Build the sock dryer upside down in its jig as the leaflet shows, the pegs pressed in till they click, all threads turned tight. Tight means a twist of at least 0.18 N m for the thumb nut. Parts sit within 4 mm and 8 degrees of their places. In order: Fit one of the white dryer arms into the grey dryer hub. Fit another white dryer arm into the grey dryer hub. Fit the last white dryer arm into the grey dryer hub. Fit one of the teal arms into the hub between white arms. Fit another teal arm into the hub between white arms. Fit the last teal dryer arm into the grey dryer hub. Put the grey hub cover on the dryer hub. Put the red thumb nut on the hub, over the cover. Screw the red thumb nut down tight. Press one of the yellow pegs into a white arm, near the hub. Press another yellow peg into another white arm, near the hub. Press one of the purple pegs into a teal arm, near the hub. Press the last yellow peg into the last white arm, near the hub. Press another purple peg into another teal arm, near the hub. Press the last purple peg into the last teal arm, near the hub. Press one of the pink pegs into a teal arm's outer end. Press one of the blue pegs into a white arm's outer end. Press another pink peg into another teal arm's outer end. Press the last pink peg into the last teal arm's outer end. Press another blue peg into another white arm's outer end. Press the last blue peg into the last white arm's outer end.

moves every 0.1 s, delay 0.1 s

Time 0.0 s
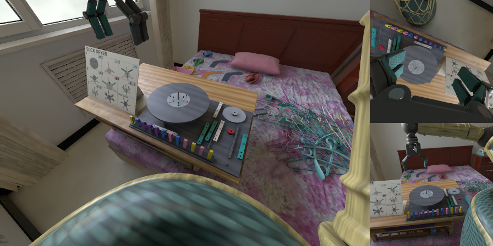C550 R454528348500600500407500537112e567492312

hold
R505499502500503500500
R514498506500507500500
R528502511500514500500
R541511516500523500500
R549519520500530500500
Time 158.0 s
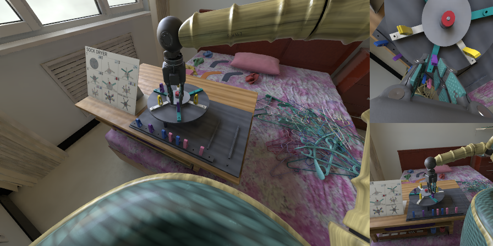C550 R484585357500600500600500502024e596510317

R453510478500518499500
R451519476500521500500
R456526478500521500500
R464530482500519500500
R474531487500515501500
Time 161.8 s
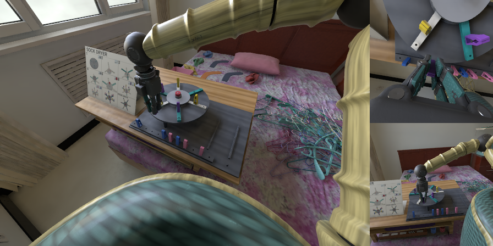C550 R467590355499600500583501444013e578501317

R540486543500513499500
R541489543500513500500
R540492544501512500500
R541495544501512499500
R541499543501512499500
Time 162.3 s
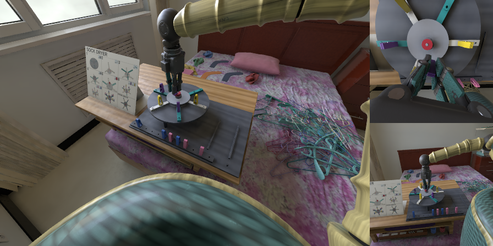C550 R489583379499600500567500426013e589503315

R538503541501510500500e512513504
R533508536500508500500
R524515526500506499500
R514518516501504499500
R506517507
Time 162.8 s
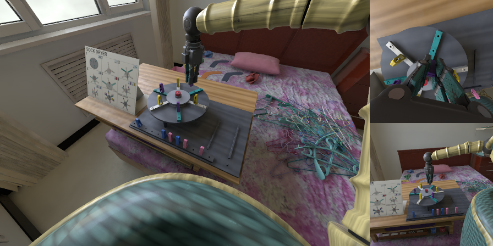C550 R507587398500600499554500416013e593510317

R502514502
hold
R499501499
hold
hold
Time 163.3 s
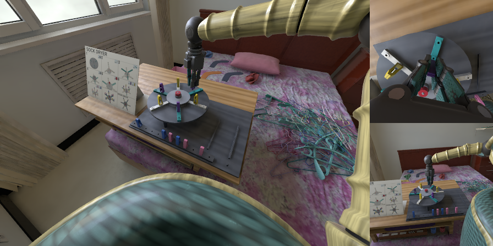C550 R508592399500600500554500416013e594511318

R504502501
R507504501
R506504501
R503504501
R500504500
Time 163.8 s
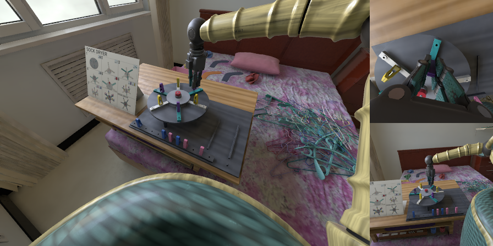C550 R510593399500600500554500416013e595512318

R500505500
R500505500
R500506499
R500508499
R500509500
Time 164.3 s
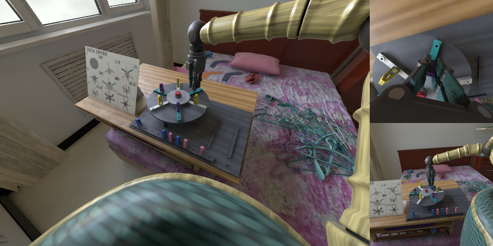C550 R510595400500600501554501416013e595512319

R500511500
R500512500
R500511500
hold
hold
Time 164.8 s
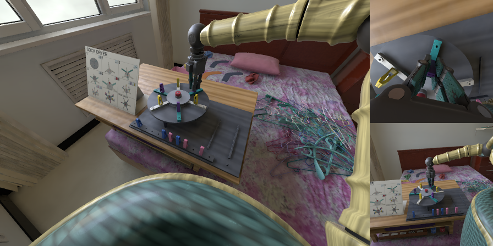C550 R510597400500600501554501416013e596513319

R500504500
R500501500500500500511
R500500500
hold
hold
R499498500
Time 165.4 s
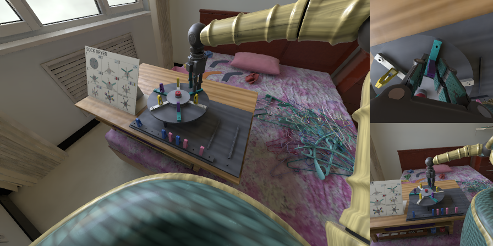C550 R510597399500600501554501416024e596513319

R500488500
R500476499
R500471497500499500500
R500473491500498500500
R501481474499496500500
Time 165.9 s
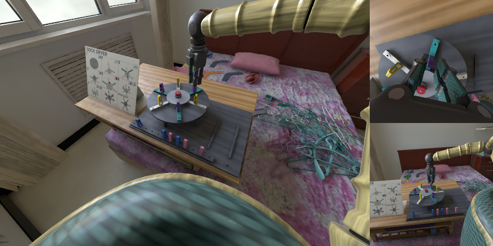C550 R510587399499600501555501416024e596510316

R503489456499494500500
R504495444500492500500e527487476
R503500438500490500500e529489475
R502505436499489500500e527491476
R503508436499488500500e525494477
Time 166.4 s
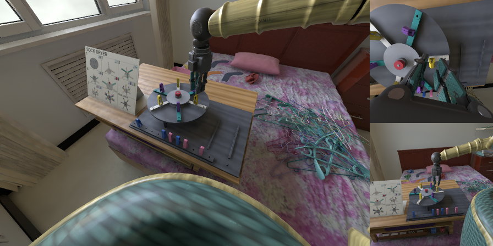C550 R511583372500600501566501425024e607502305

R503510437499488500500e524496479
R503512437499488500500e522498481
R503515437499488500500e520499483
R503518438499488500500e517500485
R503521440499489500500e514501488
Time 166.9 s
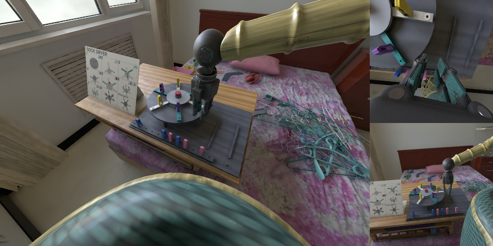C550 R513591334500600501582501443024e621499292

R502524445499490500500e511503493
R502526457499492500500
R501526469499494500500
R500521482
R500514492499498500500
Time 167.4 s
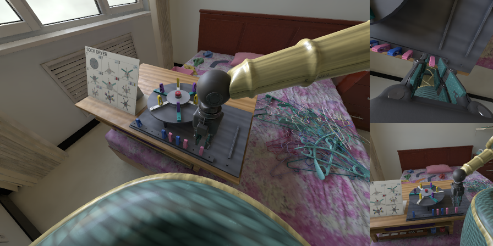C550 R514603314500600501589501454024e624500290

R500507498
hold
hold
hold
R500508499499501500500
R500516499
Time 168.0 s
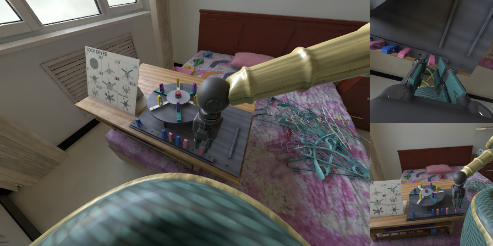C550 R515606313500600501590500455024e623501292

R500521500
R499521500
R499517499e497509510
R500512500
R500506500
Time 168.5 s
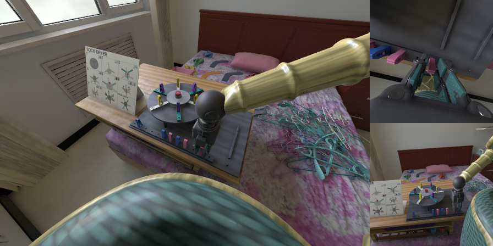C550 R515616313500600500589500455024e621505297

hold
hold
R500500500500500500476
hold
hold
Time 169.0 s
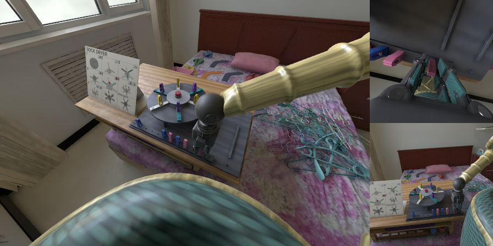C550 R515618313500600500589500455020e621506298

hold
hold
hold
R500489500
R500477502
R500464508500502500500
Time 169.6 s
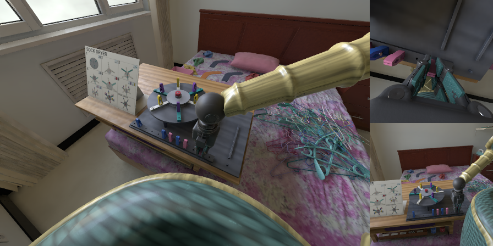C550 R515616313500600500589500455013e621505297

R500456518500505500500
R500456533500507500500e504491488
R501461546500508500500e499496497
R501467555500509500500e493497503
R501472558500510499500e489498508
